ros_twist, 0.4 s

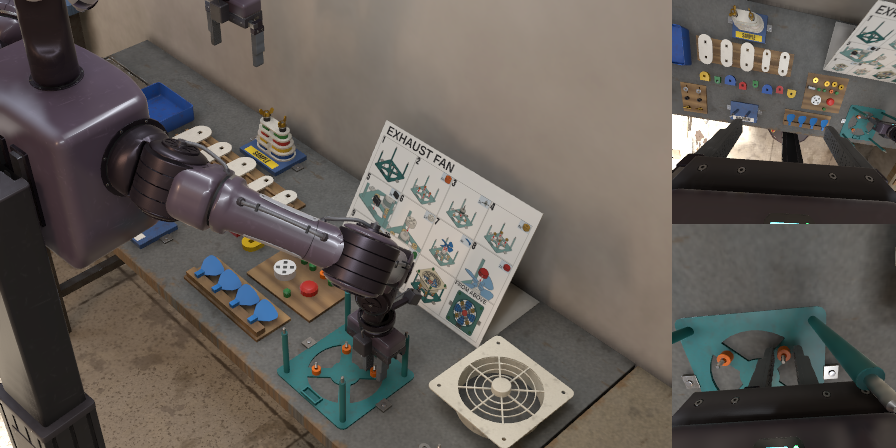R 374 -373 20, 0 0 -100, -9 -100 0, 26. L 510 115 467, 0 0 -100, 0 -100 0, 110. Base. Camera -576 -1173 1452, 55 52 -65, 68 -73 -1

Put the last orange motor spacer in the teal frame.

right_twist: {linear: {x: 0.039, y: 0.033, z: 0.115}, angular: {x: -0.01, y: -0.02, z: 0.11}}
right_gripper: {position: 0.028}
left_twist: {linear: {x: -0.001, y: -0.001, z: 0.000}, angular: {x: 0.00, y: 0.00, z: 0.00}}
left_gripper: {position: 0.110}
cmd_vel: {linear: {x: 0.000, y: 0.000}, angular: {z: 0.000}}
